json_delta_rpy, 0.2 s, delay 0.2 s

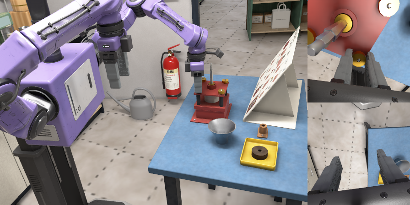R 340 -152 368, 0 0 -100, 0 100 0, 66. L 510 215 143, 0 1 -100, 13 -99 0, 25. Base. Camera 634 -855 710, -25 83 -50, 97 22 -11

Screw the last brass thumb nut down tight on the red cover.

{"left": {"position": {"x": 0.1, "y": 0.5, "z": -0.1}, "rotation": {"roll": 0.3, "pitch": -0.3, "yaw": -17.3}, "grip": 0.00}}
